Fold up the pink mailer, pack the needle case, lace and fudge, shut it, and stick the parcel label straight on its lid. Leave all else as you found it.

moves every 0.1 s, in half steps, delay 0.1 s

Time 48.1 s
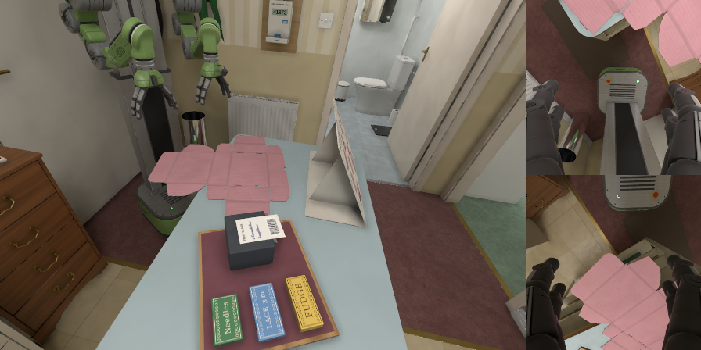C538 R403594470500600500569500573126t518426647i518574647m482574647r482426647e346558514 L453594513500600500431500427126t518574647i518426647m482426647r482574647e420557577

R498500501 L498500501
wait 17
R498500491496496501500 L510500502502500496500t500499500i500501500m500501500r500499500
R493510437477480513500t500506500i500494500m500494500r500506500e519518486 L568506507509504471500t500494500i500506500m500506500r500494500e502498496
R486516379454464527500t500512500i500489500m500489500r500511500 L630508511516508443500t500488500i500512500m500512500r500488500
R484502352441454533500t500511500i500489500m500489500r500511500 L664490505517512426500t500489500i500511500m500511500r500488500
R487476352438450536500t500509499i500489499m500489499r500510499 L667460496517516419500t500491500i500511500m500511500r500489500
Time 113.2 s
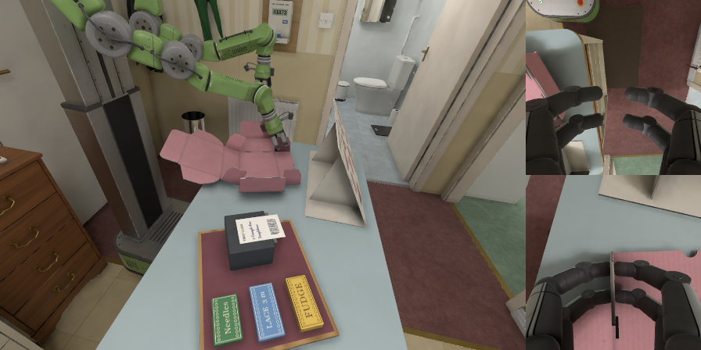C538 R532630474545589503506501400000t519493629i518507630m482507630r482493630e439543448 L507596527500600500529500596023t519520631i518480631m482480631r482520630e432548522

B493470532
B492464538
B492468532
B495482517
hold
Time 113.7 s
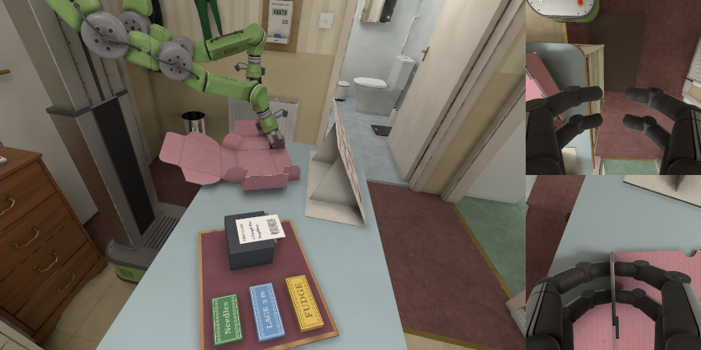C538 R525631479545589507516500401000t519493629i518507630m482507630r482493630e434544442 L495596530500600500520500598023t519520631i518480631m482480631r482520630e420548515

hold
hold
hold
hold
hold
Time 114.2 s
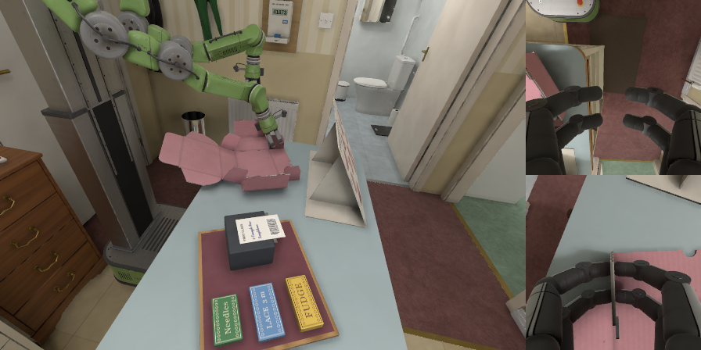C538 R526632481544590507517500401000t519493630i518507630m482507630r482493630e435543442 L496598531499600499519501598023t519520631i518480631m482480631r482520630e420548514

hold
hold
hold
hold
R465500523500478500500 L498500501
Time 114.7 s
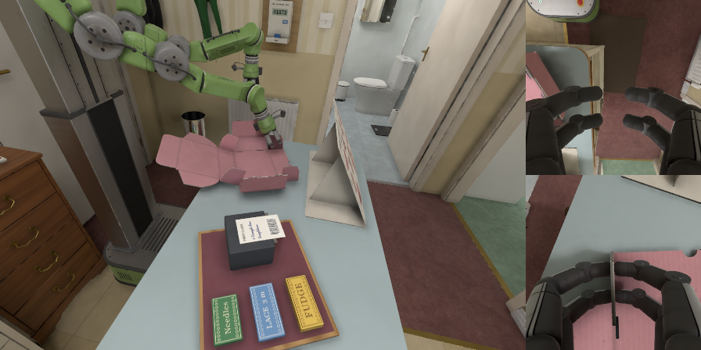C538 R525631478545589508516500401000t519493630i518507630m482507630r482493630e434543441 L494596529500600500519500598023t519520631i518480631m482480631r482520630e420548514

R427498541500456500500
R402498543500444500500
R402496543502442499500
R402500541500442500500
R405500538501442502500
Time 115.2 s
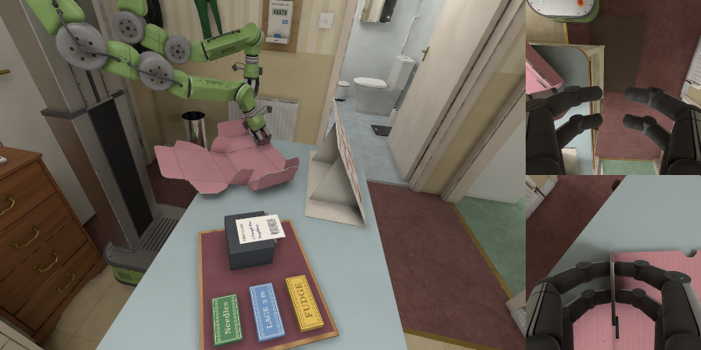C538 R508631488539589522549500413000t519493630i518507630m482507630r482493630e420551437 L494596529500600500519500598023t519520631i518480631m482480631r482520630e419548514

R406500529501442502500
R402500519501442502500
R399500506501442502500
R398500494501440502500
R398500484501440502500
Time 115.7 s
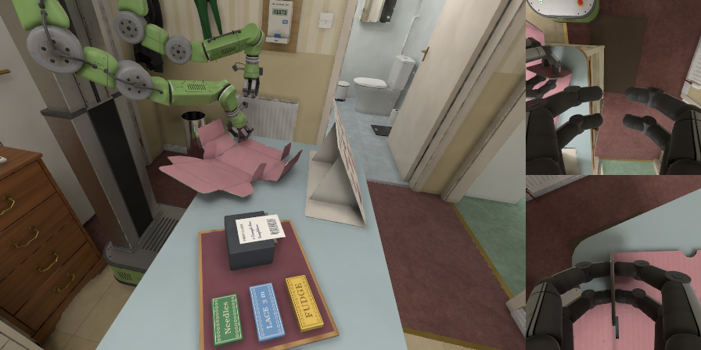C538 R484631495524589538585500447000t519493630i518507630m482507630r482493630e406556430 L494597530500600500519500598023t519520631i518480631m482480631r482520630e420548514

R399498477501442502500
R406500468501442502500
R415500461500442503500t499511493i500480485r500520485e461510471
R421500450500442503500
R430498439500442503500
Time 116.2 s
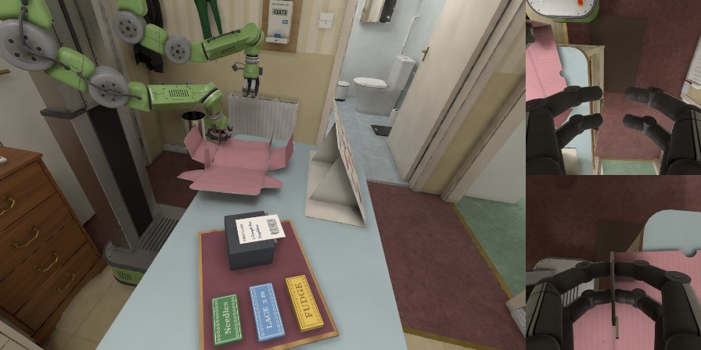C538 R459631489502589545600500495000t519493630i518507630m482507630r482493630e393559421 L494597529500600500519500598023t519520631i518480631m482480631r482520630e420548514

R439500431501442502500
R449500427501442502500
R457500421498442501500
R466498416498440501500
R476498415498440501500
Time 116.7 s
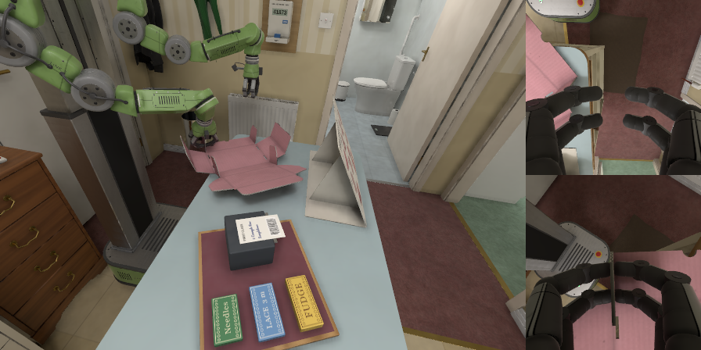C538 R444631471480589541590500544000t518493630i518507630m482507630r482493630e387559416 L494597529500600500519500598023t519520631i518480631m482480631r482520630e420548514

R481500412498442501500
R490500410498442501500
R497500409498442501500
R505498415498446501500
R509500420497452500500
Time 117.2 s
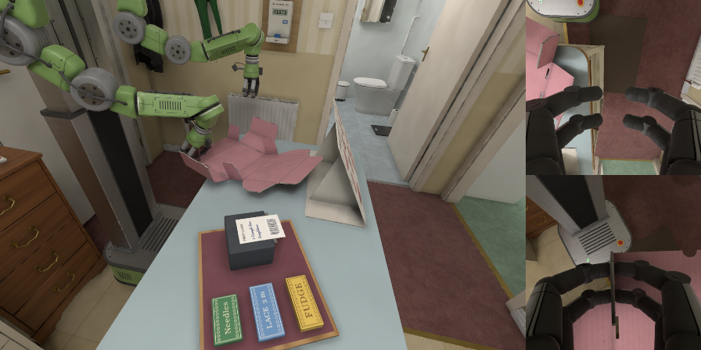C538 R440631449463589526557499582000t518493630i518507630m482507630r482493630e390558415 L494597529500600500519500598023t519520631i518480631m482480631r482520630e420548514

R513500424497458500500
R511500431497466500500
R509498455498480501500
R501498480498492501500
hold
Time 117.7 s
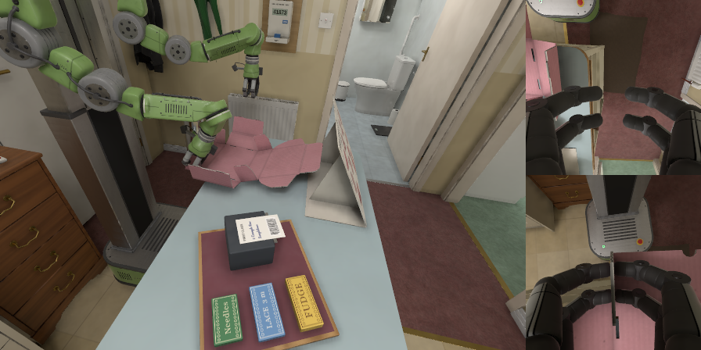C538 R443631431457589513529500596000t518493630i518507630m482507630r482493630e395558415 L494597529500600500519500598023t519520631i518480631m482480631r482520630e420548514

hold
hold
hold
R500500500
R500502500
hold
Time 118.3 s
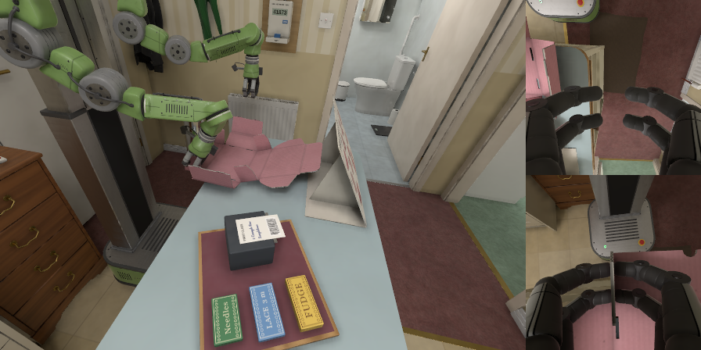C538 R443631431456589512528501596000t518493630i518507630m482507630r482493630e396558415 L494597529500600500519500598023t519520631i518480631m482480631r482520630e420548514

hold
hold
R511498477499494498500 L497500457t500505500i500495500m500495500r500505500
R528498454500488500500 L497500415t500511501i500489500m500490500r500510500
R543498449500490500500 L496502392t500514504i500485505m500485505r500515505
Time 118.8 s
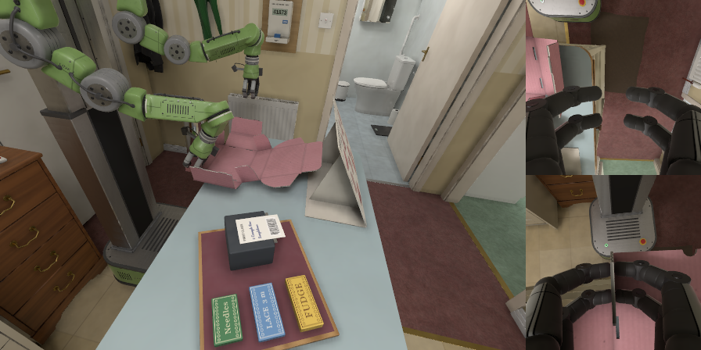C538 R445631428456589510525501597000t518493630i518507630m482507630r482493630e396558414 L494597524500600500519500598028t519522631i518478631m482478631r482522631e419548514

R548498461500492500500 L494502391t500514508i500485509m500485509r500515509
R546498473 L494502391
R539498481 L494502393t500504504
R523498490 L494502396t500502502
L494502396
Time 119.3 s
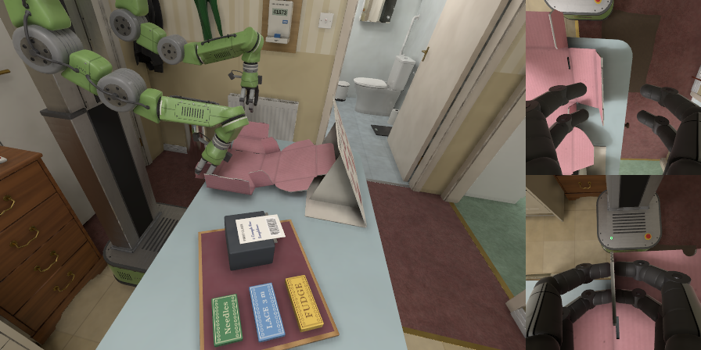C538 R456631420455589509520501598000t518493630i518507630m482507630r482493630e408557413 L493598496500600501519499598061t519538639i518461639m482461640r482539639e417547507

L494502393t500499500
L494502393t500499499
Rt501511493i499480484m499481486r499520485 L495502395t500501500
L495502395t500501500
L495506395
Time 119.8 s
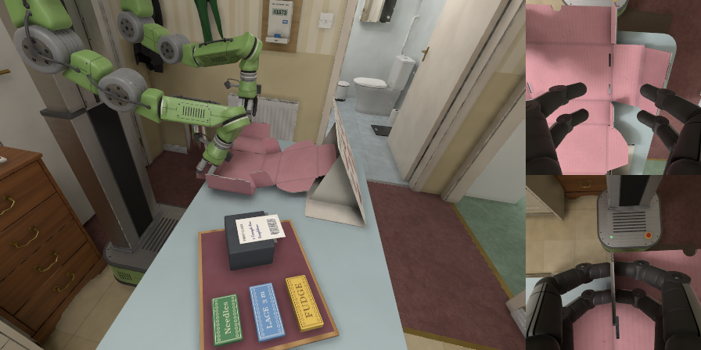C538 R456631420455589508520501598000t518493630i518507630m482507630r482493630e409557413 L492599469500600501519499598061t519539640i518461640m482461640r482539640e421545500

Rt500508495i499484489m499485490r499516489 L495516400
Rt500503499i500494497m500494497r500506497 L496544423
Rt500499500i500501500m500501500r500500501 L496574447
Rt500499500r500499500 L497596476
Rt500498500i500502500m500502500r500498500 L498602494
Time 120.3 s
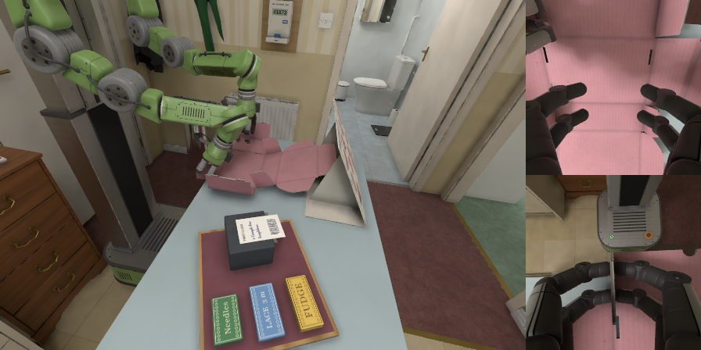C538 R456631419455589508520501598000t519492630i518508631m482508631r482492631e409557413 L491610449499600501519499598062t519539640i518461640m482461640r482539640e427546491

Rt500498499i500502499m500502499r500497499 L498604504
Rt500494500i500506500m500506500r500494500 L498600504
Rt500493500i500507500m500506500r500493500 L498582504
R493500501500500497500t500496500 L500562503
R473502503498500486500t500498500e443522502 L500548503e503508500
